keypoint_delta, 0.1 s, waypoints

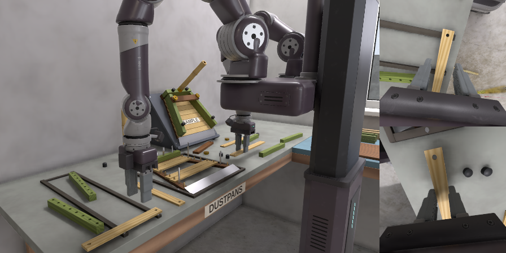R 231 337 1139, 0 100 0, -76 0 65, 26. L -130 304 632, 0 100 0, 76 0 -65, 45. Base. Camera 388, 0 20 98, 100 0 0

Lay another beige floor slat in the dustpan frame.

R485487455479499517519499482 L500500499500500502499500501 B500500500
